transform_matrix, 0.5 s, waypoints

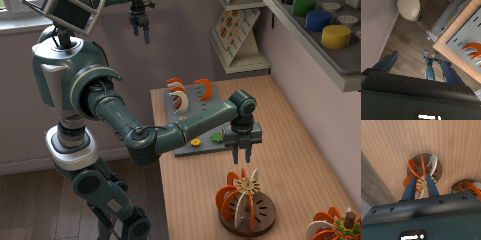R 353 -575 1058, 1 -1 -100, 90 -43 1, 27. L 453 344 1106, 0 0 -100, 0 -100 0, 110. Base. Camera -226 -1318 1902, 37 72 -59, 86 -50 -7
right matrix: 0.426 0.905 0.005 0.353 0.905 -0.426 -0.007 -0.575 -0.004 0.008 -1.000 1.058; gripper: 0.027
left matrix: 1.000 0.001 0.002 0.453 0.001 -1.000 0.001 0.344 0.002 -0.001 -1.000 1.106; gripper: 0.110
base: 0.000 0.000 0.000

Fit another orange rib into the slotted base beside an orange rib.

right matrix: -0.045 0.999 0.004 0.430 0.999 0.045 0.000 -0.387 0.000 0.004 -1.000 1.052
